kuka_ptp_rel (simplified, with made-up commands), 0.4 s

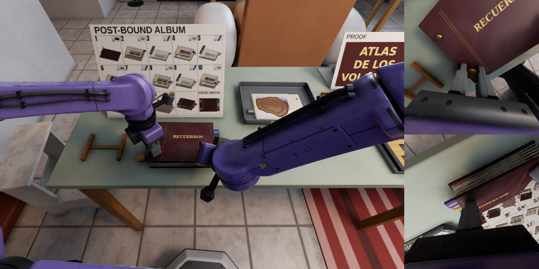R joints 144 7 46 133 46 44 -44, 421 10 63, 59 27 -76, -2 95 32, 0. L joints 122 49 59 121 -49 -90 -135, 421 170 61, 0 0 -100, -71 -71 0, 22. Torso joints 657. Base. Head 4 53. Camera 122 6 545, 60 4 -80, 7 -100 0

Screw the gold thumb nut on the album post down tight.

R: PTP_REL {A1 0.04, A2 -0.02, A3 0.05, A4 0.03, A5 0.03, A6 0.04, A7 0.00}
R: GRIP(0.2)
L: PTP_REL {A1 0.31, A2 0.00, A3 -0.27, A4 0.10, A5 0.02, A6 0.18, A7 0.89}
L: GRIP(33.2)
